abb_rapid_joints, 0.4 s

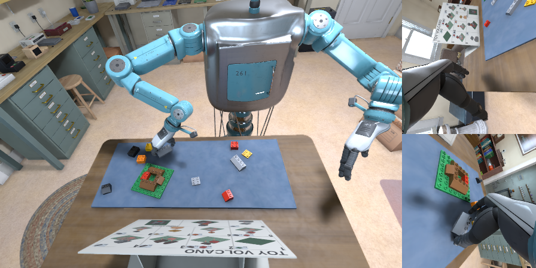R joints 85 68 -106 128 43 -104 117, 362 -398 36, -25 -16 -95, 54 -84 0, 49, tips 15 3 125, 15 88 125, 7 44 74. L joints 55 47 -35 108 58 -75 -21, 561 241 156, 28 20 -94, -57 82 0, 96, tips 15 12 123, 21 -106 124, 4 -106 125. Torso joints 274. Base. Camera 884 -181 685, -68 -6 -73, 1 100 -9
T_ROB_R: MoveAbsJ [84.7,67.8,-106.4,127.8,43.3,-103.8,117.4], vmax, fine, tool0;
T_ROB_R: g_MoveTo 48.6;
T_ROB_R: Set_thumb [15.0,2.6,124.6];
T_ROB_R: Set_index [14.6,88.3,125.2];
T_ROB_R: Set_middle [6.5,44.0,73.8];
T_ROB_L: MoveAbsJ [54.6,46.5,-35.2,108.2,58.3,-74.6,-20.7], vmax, fine, tool0;
T_ROB_L: g_MoveTo 96.0;
T_ROB_L: Set_thumb [15.2,11.9,123.1];
T_ROB_L: Set_index [21.2,-105.6,124.3];
T_ROB_L: Set_middle [4.1,-106.1,125.3];
Set_torso [273.9];
Set_base [0.0,0.0,0.0];

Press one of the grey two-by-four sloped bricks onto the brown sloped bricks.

T_ROB_R: MoveAbsJ [83.5,67.3,-106.8,126.8,42.3,-102.8,118.0], vmax, fine, tool0;
T_ROB_R: g_MoveTo 39.2;
T_ROB_R: Set_thumb [15.0,6.9,124.6];
T_ROB_R: Set_index [15.1,81.3,125.2];
T_ROB_R: Set_middle [6.6,44.0,74.0];
Set_base [0.1,0.1,0.0];
